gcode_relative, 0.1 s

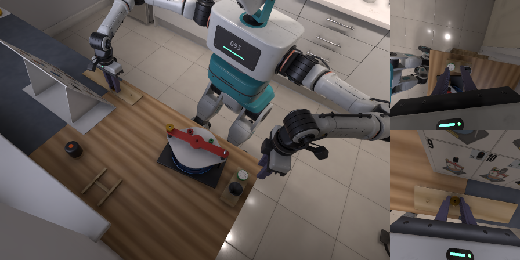R 469 -409 823, 0 0 -100, 20 -98 0, 29. L 410 350 997, 0 0 -100, 88 47 0, 34. Base. Camera 795 337 1647, -44 -31 -84, -68 73 8

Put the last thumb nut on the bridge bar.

T1 G91 G1 X-1.4 Y10.2 Z14.2 A0.0 B0.0 C1.2 S0.4
